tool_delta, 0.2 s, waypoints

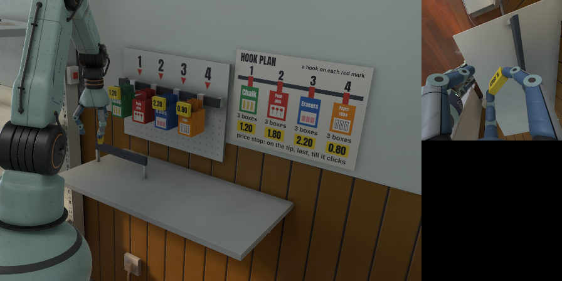R -356 460 1323, 0 100 3, 99 0 16, 55, tips 0 -43 147, 28 14 149, -29 13 149. Base. Camera 626, 2 34 94, 100 -6 0

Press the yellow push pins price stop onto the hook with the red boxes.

R497536454499500463485t500500500i489499497m511498498 B500500500
